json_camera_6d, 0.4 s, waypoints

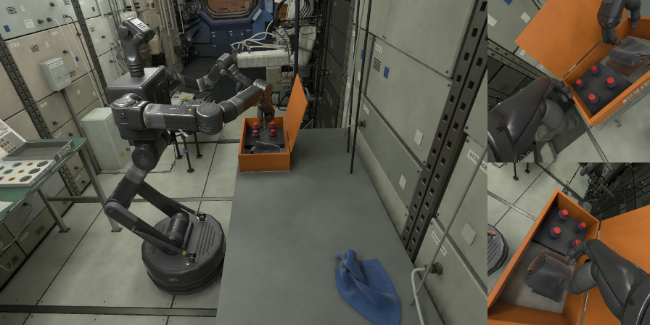R 93 -170 1399, 3 94 34, 22 -33 92, 36, tips 15 21 124, 23 72 125, 6 72 125, -10 40 66, -21 39 59. L 11 -355 1589, 7 83 55, -97 -7 23, 40, tips 15 -20 124, 24 -74 125, 6 -74 125, -10 -40 66, -21 -39 60. Base. Camera 797, -7 -83 -55
{"right": {"position": [0.093, -0.170, 1.399], "rotation": [-0.975, -0.050, 0.215, 0.219, -0.334, 0.917], "gripper": 0.036, "thumb": [0.015, 0.021, 0.124], "index": [0.023, 0.072, 0.125], "middle": [0.006, 0.072, 0.125], "ring": [-0.010, 0.040, 0.066], "little": [-0.021, 0.039, 0.059]}, "left": {"position": [0.011, -0.355, 1.589], "rotation": [-0.234, 0.549, -0.803, -0.970, -0.072, 0.233], "gripper": 0.040, "thumb": [0.015, -0.020, 0.124], "index": [0.024, -0.074, 0.125], "middle": [0.006, -0.074, 0.125], "ring": [-0.010, -0.040, 0.066], "little": [-0.021, -0.039, 0.060]}, "base": [0.000, 0.000, 0.000]}

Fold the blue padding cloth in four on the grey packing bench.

{"right": {"position": [0.091, -0.171, 1.391], "rotation": [-0.967, -0.077, 0.242, 0.253, -0.365, 0.896], "gripper": 0.036, "thumb": [0.015, 0.021, 0.124], "index": [0.023, 0.072, 0.125], "middle": [0.006, 0.072, 0.125], "ring": [-0.010, 0.041, 0.066], "little": [-0.021, 0.040, 0.058]}, "left": {"position": [0.012, -0.354, 1.590], "rotation": [-0.234, 0.549, -0.802, -0.970, -0.072, 0.233], "gripper": 0.040, "thumb": [0.015, -0.020, 0.124], "index": [0.024, -0.075, 0.125], "middle": [0.006, -0.075, 0.125], "ring": [-0.010, -0.040, 0.066], "little": [-0.021, -0.039, 0.059]}, "base": [0.000, 0.000, 0.000]}
